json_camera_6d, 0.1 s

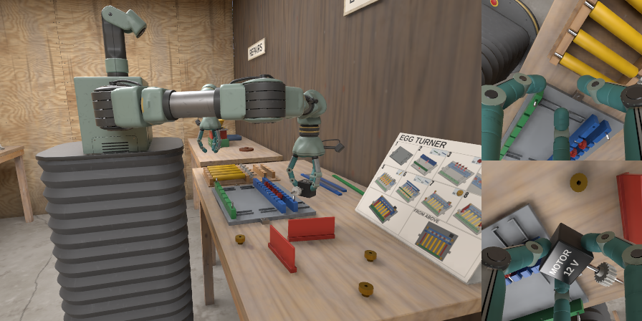R 208 72 923, 2 98 20, -68 16 -71, 40, tips 0 -21 147, 27 15 146, -27 16 146. L -131 -51 1332, 2 98 21, 26 -20 94, 39, tips 0 27 146, 24 -14 147, -24 -14 146. Base. Camera 387, -2 -98 -21
{"right": {"position": [0.208, 0.072, 0.923], "rotation": [0.729, 0.128, -0.672, -0.684, 0.160, -0.711], "gripper": 0.040, "thumb": [0.000, -0.021, 0.147], "index": [0.027, 0.015, 0.146], "middle": [-0.027, 0.016, 0.146]}, "left": {"position": [-0.131, -0.051, 1.332], "rotation": [-0.966, -0.034, 0.256, 0.257, -0.205, 0.944], "gripper": 0.039, "thumb": [0.000, 0.027, 0.146], "index": [0.024, -0.014, 0.147], "middle": [-0.024, -0.014, 0.146]}, "base": [0.000, 0.000, 0.000]}

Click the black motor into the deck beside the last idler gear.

{"right": {"position": [0.223, 0.070, 0.994], "rotation": [0.371, 0.181, -0.911, -0.928, 0.097, -0.359], "gripper": 0.025, "thumb": [0.000, -0.011, 0.143], "index": [0.007, 0.007, 0.137], "middle": [-0.005, 0.006, 0.137]}, "left": {"position": [-0.131, -0.051, 1.332], "rotation": [-0.966, -0.034, 0.256, 0.257, -0.204, 0.945], "gripper": 0.039, "thumb": [0.000, 0.027, 0.146], "index": [0.024, -0.013, 0.147], "middle": [-0.024, -0.014, 0.146]}, "base": [0.000, 0.000, 0.000]}
